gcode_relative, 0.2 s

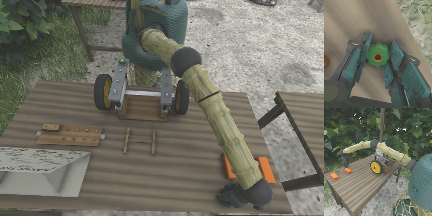R 869 -717 23, 0 0 -100, -28 -96 0, 30. Base. Camera 629 -961 768, -28 51 -82, 82 57 8

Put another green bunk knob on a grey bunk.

G91 G1 X-0.2 Y0.1 Z15.2 A0.0 B0.0 C0.0 S18.4
